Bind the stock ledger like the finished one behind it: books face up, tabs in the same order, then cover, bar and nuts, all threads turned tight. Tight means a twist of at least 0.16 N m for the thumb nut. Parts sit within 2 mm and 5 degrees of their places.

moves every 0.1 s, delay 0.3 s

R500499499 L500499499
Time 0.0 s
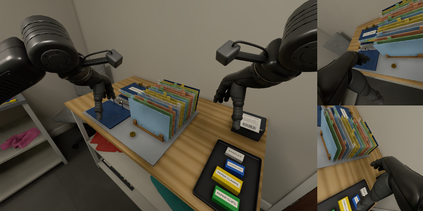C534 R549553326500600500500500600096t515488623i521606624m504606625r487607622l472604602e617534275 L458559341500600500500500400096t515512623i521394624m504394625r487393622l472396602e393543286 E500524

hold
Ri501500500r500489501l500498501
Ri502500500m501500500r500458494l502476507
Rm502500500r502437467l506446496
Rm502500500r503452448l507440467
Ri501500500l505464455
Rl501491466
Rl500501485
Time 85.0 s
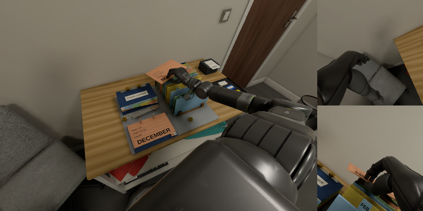C550 R518620405445562556456422544003t515537624i524554625m506556624r490540560l479540554e604586313 L385557312500600500562500421096t515512623i521394624m504394625r487393622l472396602e378554233 E462550

R498496500501500502500
R498493501503500503500
R498492501503500503500t502520492r500501499l500501499
R498491501504500503500
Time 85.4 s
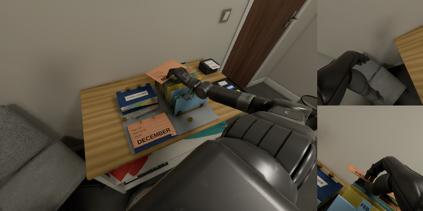C550 R517619405444561557457421544002t515538624i524554625m506556625r490541557l478541552e604587313 L385557312500600500562500421096t515512623i521394624m504394625r487393622l472396602e378554233 E462550

R497489501504500504500e498501502
R497487502505500504500t502517493r499502499e498501502
R497486502505500505500e498502502
R497486501505500505500e497504501
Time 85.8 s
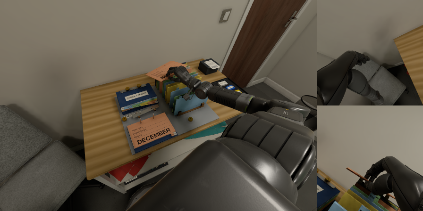C551 R517617406442556559461417540000t515540623i524555625m506555624r490542556l478542551e604587313 L385557312500600500562500421096t515512623i521394624m504394625r487393622l472396602e378554233 E462550

R497484502506500506500t502515494i498490496e497505500
R496481502507500506500e496505501
R496481502507500506500e496505502
R497479501507500506500e496504502
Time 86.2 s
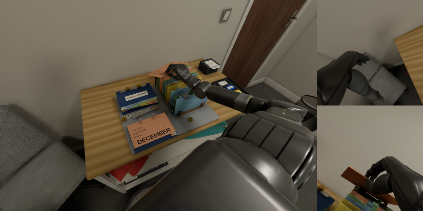C551 R516611407438548563467412534000t515541623i524555625m506554624r489543556l478542551e603588314 L385557312500600500562500421096t515512623i521394624m504394625r487393622l472396602e378554233 E462550

R498477500507500507500e497504501
R499473499508500508500e497504500
R500470498509500508500e497504500
R499466496509500508500e498503500
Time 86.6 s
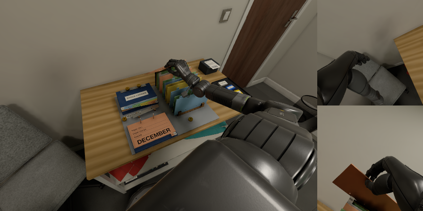C551 R514603408434535567476406525000t516542623i524555625m506554624r489543556l478542551e601591314 L385557312500600500562500421096t515512623i521394624m504394625r487393622l472396602e378554233 E462550

R497467491509500508500e498505498
R490477478509499507500t501513495i497489495e498511492
R484490464509499506500e498518485
R481502455509498505500e497523480
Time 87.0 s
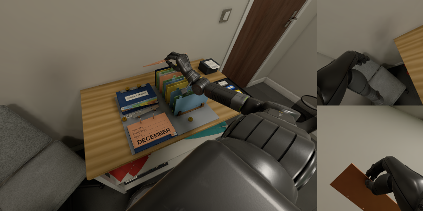C551 R514592408432522570485402515000t516542623i524555625m506554624r489543556l478542551e600592314 L385557312500600500562500421096t515512623i521394624m504394625r487393622l472396602e378554233 E462550

R482507453509499505500e495524479
R482512453509499505500
R482516454509499505500
R482518455508500505500
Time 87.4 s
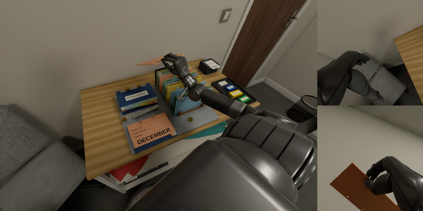C551 R508588395430508571492400503000t516542623i523556625m506553624r489543556l478542551e600598309 L385557312500600500562500421096t515512623i521394624m504394625r487393622l472396602e378554233 E462550

R483519457507501505500
R484520456506501505500t500513495i498488495
R484521456505502505500
R485523457504503504500
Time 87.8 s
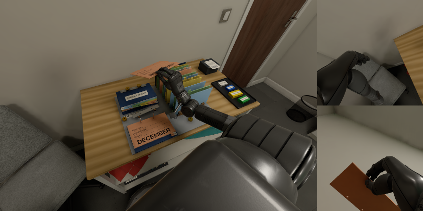C551 R501595375430494571500400491000t516542623i523556625m506553624r489543556l478542551e595610298 L385556312500600500562500421096t515512623i521394624m504394625r487393622l472396602e378554233 E462550

R485525458504504504500
R486526458503504503500
R486526459503505503500
R487527460502506503500e482514472
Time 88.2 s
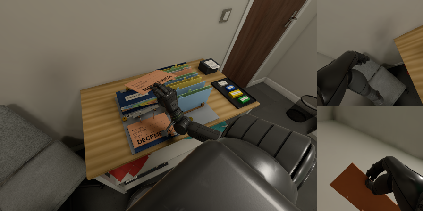C550 R495604358434485574506401485000t516542623i523556625m506553624r489543556l478542551e589619287 L385556312500600500562500421096t515512623i521394624m504394625r487393622l472396602e378554233 E462550

R487528460501507503500t499512495m500491495e480513471
R488529461500508502500e478512469
R489531462499510502500e476512467
R490532464498511501500
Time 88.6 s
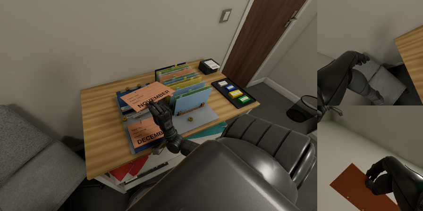C550 R491614344440481578508402482000t516542623i523556625m506553624r489543556l478542551e584624279 L385557312500600500562500421096t515512623i521394624m504394625r487393622l472396602e378554233 E462550

R491532466497511501500
R494528473497510500500e480505480
R496522481497508500500e487503492
R499512491499505499500e494502500
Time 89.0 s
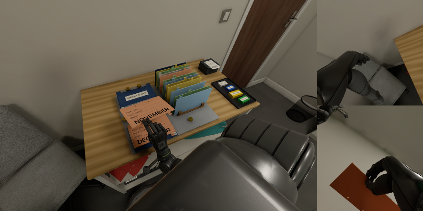C550 R487626330452481586508402483000t516541623i523555625m506553624r489543556l478542551e574628266 L385557312500600500562500421096t515512623i521394624m504394625r487393622l472396602e378554233 E462550

R500505497
R501500500500500500500
hold
hold
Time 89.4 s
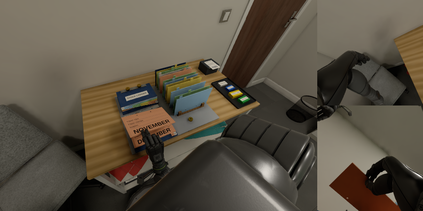C550 R486634323460484590506401485000t516541623i523555625m506553624r489543556l478542551e568630261 L385557312500600500562500421096t515512623i521394624m504394625r487393622l472396602e378554233 E462550

hold
R500500501
R501501502
R501501503t499511496
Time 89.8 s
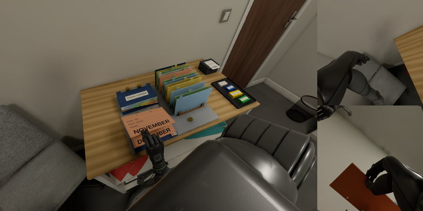C550 R486634323460484590507401485000t516541623i523555625m506553624r489543556l478542551e568630261 L385557312500600500562500421096t515512623i521394624m504394625r487393622l472396602e378554233 E462550

hold
R501499501
hold
hold
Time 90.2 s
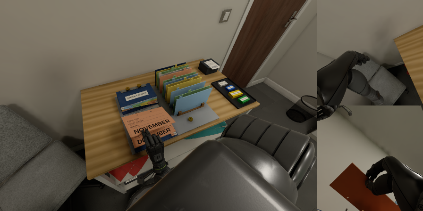C550 R486635324460484590507401485000t516541623i523555625m506553624r489543556l478542551e568630261 L385557312500600500562500421096t515512623i521394624m504394625r487393622l472396602e378554233 E462550

R500499500500501496500
R500498500500502492500
R501497500500503489500
R501497500500503489500
R500497500500502489500
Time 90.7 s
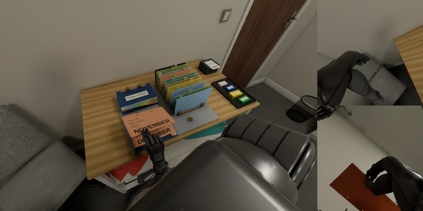C550 R486635324460485590505401486000t516541623i523555625m506553624r489543556l478542551e569630261 L385557312500600500562500421096t515512623i521394624m504394625r487393622l472396602e378554233 E462550

R500498500500502491500
hold
R500499500500501498500
hold
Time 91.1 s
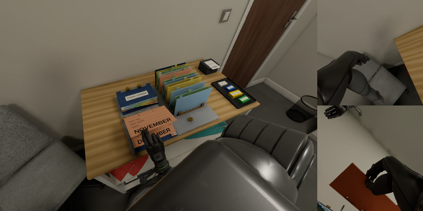C550 R486634324462492592488402486000t516541623i523555625m506553624r489543556l478542551e573628258 L385557312500600500562500421096t515512623i521394624m504394625r487393622l472396602e378554233 E462550

hold
hold
R501505500503500501500
R501511500506500502500
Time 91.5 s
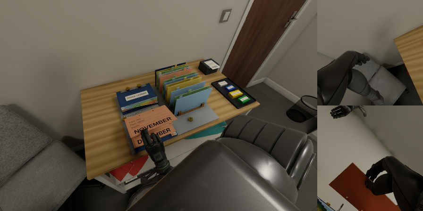C550 R486634324463493592485402486000t516541623i523555625m506553624r489543556l478542551e574627257 L385557312500600500562500421096t515512623i521394624m504394625r487393622l472396602e378554233 E462550

R501515500508500503500
R500516499508500504500e486508518
R500516499508501504500e486508521
R501515500507501503500e486506519
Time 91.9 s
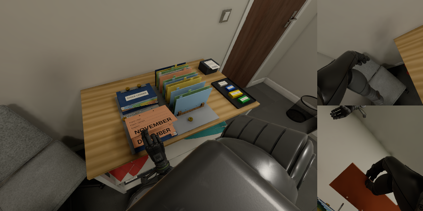C550 R486637324463488592486403482000t516541623i523555625m506553624r489543556l478542551e571629260 L385557312500600500562500421096t515512623i521394624m504394625r487393622l472396602e378554233 E462550

R501512501505500502500i498488495m499491494
R501510500503500501500
R500508500
R500507499
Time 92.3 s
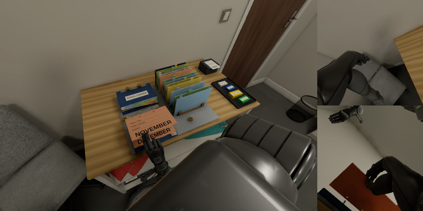C550 R487642323464478591491404473000t516541623i523555625m506553624r489543556l478542551e567631266 L385557312500600500562500421096t515512623i521394624m504394625r487393622l472396602e378554233 E462550

R500505499
R500504499
R501503500
R502504501
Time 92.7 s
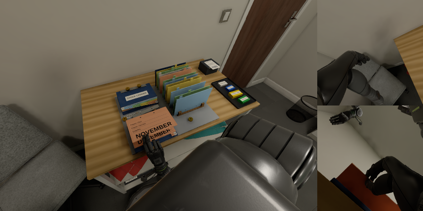C550 R487645323464475590492405470000t516541623i524555625m506553624r489543556l478542551e563632268 L385557312500600500562500421096t515512623i521394624m504394625r487393622l472396602e378554233 E462550

R502504501
R500505501
R499506500499500499500
R499508500498500499500
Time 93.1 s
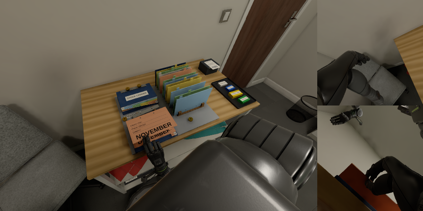C550 R487648323464475590492405470000t516541623i524555625m506553624r489543556l478542551e562633268 L385557312500600500562500421096t515512623i521394624m504394625r487393622l472396602e378554233 E462550

R500508500496500498500
R500506501495500498500
R501505501494500497500
R501504501494500497500
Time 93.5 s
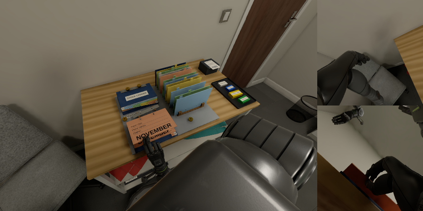C550 R487651323464477590491404472000t516541623i524555625m506553624r489543556l478542551e561633268 L385557312500600500562500421096t515512623i521394624m504394625r487393622l472396602e378554233 E462550

R501503500493500497500
R500502500492500497500
R500502500490500496500
R501502499489500495500
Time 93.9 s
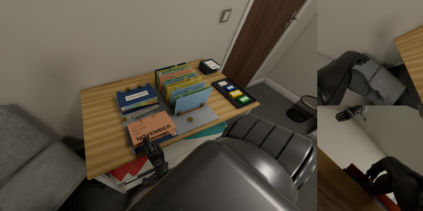C550 R487653324463485592487403479000t516541623i524555625m506553624r489543556l478542551e562632266 L385557312500600500562500421096t515512623i521394624m504394625r487393622l472396602e378554233 E462550

R501501499489500495500
R501501499491500495500
R500500500494500497500
hold
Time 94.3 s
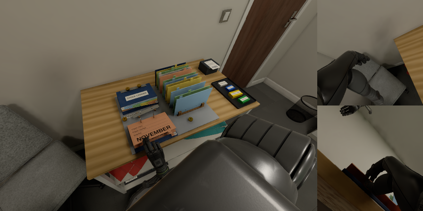C550 R487655324463499593482402492000t516541623i524555625m506552623r489543556l478542551e567631262 L385557312500600500562500421096t515512623i521394624m504394625r487393622l472396602e378554233 E462550

hold
hold
Rt499507498i498494498m500497498
R501498500t500501500i500500501m500499500
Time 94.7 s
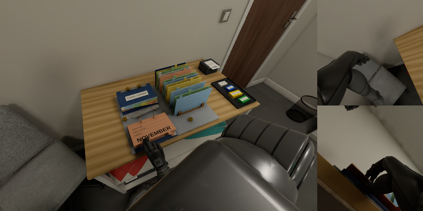C550 R487655324463509593478402501000t516540623i524554625m506551623r489543556l478542551e570629259 L385557312500600500562500421096t515512623i521394624m504394625r487393622l472396602e378554233 E462550

Rt500499500i500501500m500501500
Rm500501500
R501499499
R502498496
R503498493
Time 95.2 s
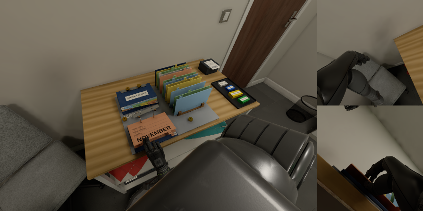C550 R487655323463509593478402501001t516538624i524556625m506553623r489543556l478542551e570629259 L385557312500600500562500421096t515512623i521394624m504394625r487393622l472396602e378554233 E462550

R505499490
R505499488
R505497488
R505490489i500501500m500501500r500499501l500499501e510495496
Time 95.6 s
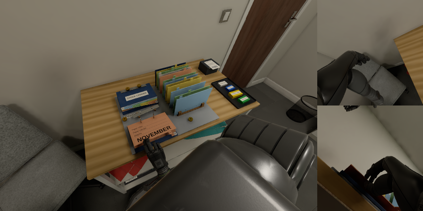C550 R488655322463509593478402501002t516537624i524556625m506553623r489543556l478542551e571629258 L385557312500600500562500421096t515512623i521394624m504394625r487393622l472396602e378554233 E462550

R504482493t499499500i500502500m500503501r500499502l500500503
R499476506t499498501m500504502r500498506l500499504
R494473520r500499504l501497504
R491468533499499500500m500502501r501497504l501498505
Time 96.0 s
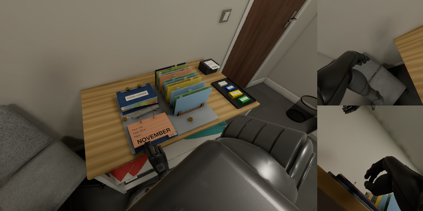C550 R490652317463509593478402501001t516538624i524556625m506553623r490542556l478541552e574627256 L385557312500600500562500421096t515512623i521394624m504394625r487393622l472396602e378554234 E462550

R491464540t500499500r501498504
R492462545498498499500r500499503
R493462547498498499500m500501500l501500502
R495463547498498499500r500501501
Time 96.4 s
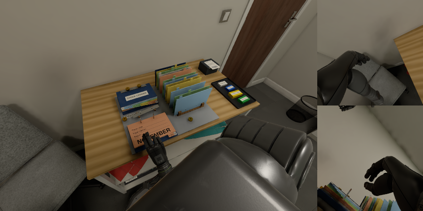C550 R487639328463510592478402502006t515536624i524558625m506557625r490539563l478539558e577626259 L385557312500600500562500421096t515512623i521394624m504394625r487393622l472396602e378555233 E462550

R497465549497498499500r500501501e501502525
R501467550497497499500r500501501e501502527
R503469552496497499500e500501528
R506471553495497498500
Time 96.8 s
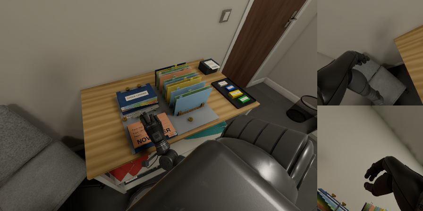C550 R484625346460514591476403504007t515535624i524558625m506558625r490540565l479539560e578627267 L385557312500600500562500421096t515512623i521394624m504394625r487393622l472396602e378554233 E462550

R508473554495496498500
R511477554494496497500
R514479556493496497500
R517482555492497496500
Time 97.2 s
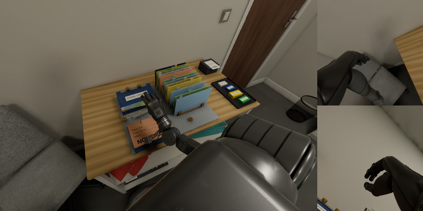C550 R486615364457519588474404508007t515535624i524558625m506558625r490540566l479539560e578627275 L385557312500600500562500421096t515512623i521394624m504394625r487393622l472396602e378554233 E462550

R521485556492497496500
R524489555491496495500
R526491554489496494500
R529494552488497493500e491494529
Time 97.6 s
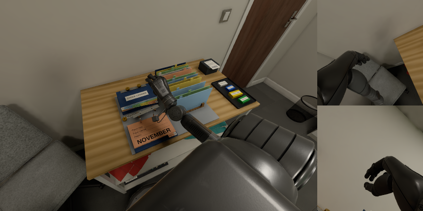C550 R492607389453531583468407517007t515535624i524558625m506558625r490540566l479539560e577625290 L385557312500600500562500421096t515512623i521394624m504394625r487393622l472396602e378554233 E462550

R531497551486498493500e491492529
R533502547485499492500
R534504544484501491500
R533506537483503490500
